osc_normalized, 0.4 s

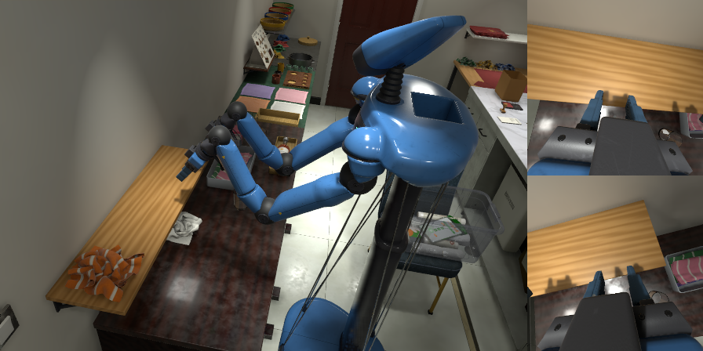R 678 -30 405, 60 0 -80, 0 -100 -1, 42. L 679 171 405, 60 0 -80, 0 -100 -1, 42. Base. Camera 178 1275 1247, 15 -81 -57, -97 -23 7

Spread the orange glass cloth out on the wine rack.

[0.000, 0.000, 0.000, 0.000, 0.000, 0.000, 0.10, 0.000, 0.000, 0.000, 0.000, 0.000, 0.000, 0.10, -0.047, 0.687, 0.030]
